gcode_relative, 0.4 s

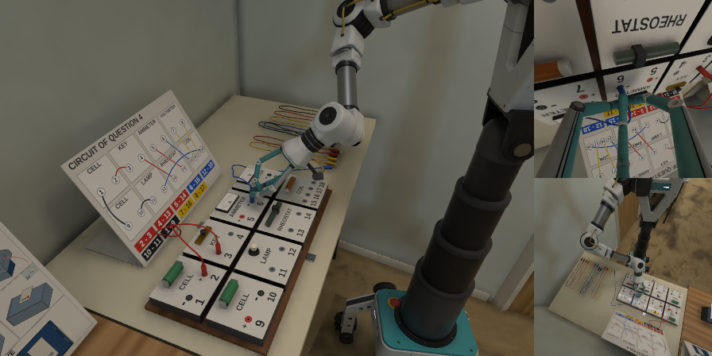R 574 -24 78, 70 11 -70, 50 62 60, 12, tips 0 -2 198, 13 6 196, 18 -10 178. Base. Camera 444 753 711, 9 -79 -60, -99 -12 0

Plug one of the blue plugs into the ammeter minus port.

G91 G1 X0.5 Y0.2 Z5.5 A0.0 B0.0 C0.0 S0.0
M100 (thumb) 0.0 20.3 -7.4
